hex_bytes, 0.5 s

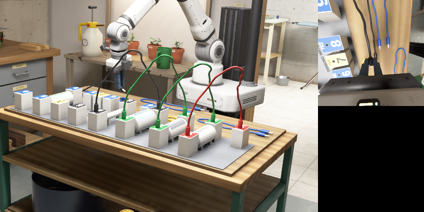R -135 457 1858, 5 99 15, 58 -15 80, 13. Base. Camera 1424, 2 28 96, 100 -6 0

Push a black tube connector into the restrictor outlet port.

5E58C86B4763C79740FFD800800800
